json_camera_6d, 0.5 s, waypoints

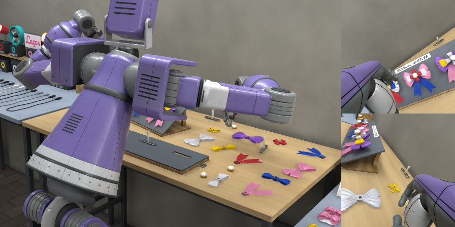R 213 43 1806, -15 92 35, -8 -37 93, 10, tips 17 29 106, 18 65 107, 6 44 74, -10 40 67. L -261 -194 1941, -3 95 32, -62 23 -75, 96, tips 15 12 123, 21 -106 124, 4 -106 125, -13 -107 122. Base. Camera 690, 3 -95 -32
{"right": {"position": [0.213, 0.043, 1.806], "rotation": [-0.985, -0.110, -0.133, -0.084, -0.369, 0.926], "gripper": 0.010, "thumb": [0.017, 0.029, 0.106], "index": [0.018, 0.065, 0.107], "middle": [0.006, 0.044, 0.074], "ring": [-0.010, 0.040, 0.067]}, "left": {"position": [-0.261, -0.194, 1.941], "rotation": [0.785, 0.216, -0.580, -0.619, 0.234, -0.750], "gripper": 0.096, "thumb": [0.015, 0.012, 0.123], "index": [0.021, -0.106, 0.124], "middle": [0.004, -0.106, 0.125], "ring": [-0.013, -0.107, 0.122]}, "base": [0.000, 0.000, 0.000]}

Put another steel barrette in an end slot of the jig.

{"right": {"position": [0.367, 0.083, 1.774], "rotation": [-0.862, -0.365, 0.352, 0.460, -0.274, 0.844], "gripper": 0.010, "thumb": [0.017, 0.029, 0.106], "index": [0.018, 0.065, 0.107], "middle": [0.006, 0.044, 0.074], "ring": [-0.010, 0.040, 0.067]}, "left": {"position": [-0.261, -0.194, 1.941], "rotation": [0.785, 0.217, -0.580, -0.618, 0.233, -0.750], "gripper": 0.096, "thumb": [0.015, 0.012, 0.123], "index": [0.021, -0.106, 0.124], "middle": [0.004, -0.106, 0.125], "ring": [-0.013, -0.107, 0.122]}, "base": [0.000, 0.000, 0.000]}
